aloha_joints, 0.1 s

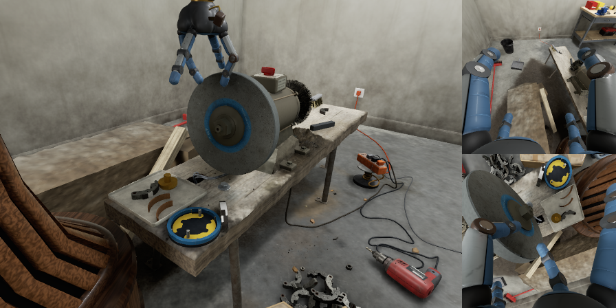R joints -65 -50 51 123 38 -88 -58, 349 -408 332, -1 2 -100, 15 99 2, 49, tips 0 -62 179, 146 0 157, 0 6 179, -145 0 158. L joints 80 31 -74 134 57 -75 128, 642 195 725, 66 -56 -50, -13 -74 66, 195, tips 0 110 179, 110 0 179, 0 -110 179, -110 0 179. Torso joints 417. Base. Camera -394 -630 470, 89 16 -43, 19 -98 2
[1.403, 0.536, -1.299, 2.334, 1.000, -1.309, 2.240, 1.00, 0.000, 0.110, 0.179, 0.110, 0.000, 0.179, 0.000, -0.110, 0.179, -0.110, 0.000, 0.179, -1.126, -0.870, 0.899, 2.149, 0.662, -1.530, -1.011, 0.25, 0.000, -0.062, 0.179, 0.146, 0.000, 0.157, 0.000, 0.006, 0.179, -0.145, 0.000, 0.158, 0.417, 0.000, 0.000, 0.000]

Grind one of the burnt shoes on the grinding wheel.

[1.402, 0.536, -1.299, 2.333, 1.000, -1.309, 2.240, 1.00, 0.000, 0.110, 0.179, 0.110, 0.000, 0.179, 0.000, -0.110, 0.179, -0.110, 0.000, 0.179, -1.127, -0.869, 0.899, 2.149, 0.662, -1.530, -1.010, 0.23, 0.000, -0.057, 0.179, 0.146, 0.000, 0.158, 0.000, 0.006, 0.179, -0.146, 0.000, 0.158, 0.417, 0.000, 0.000, 0.000]
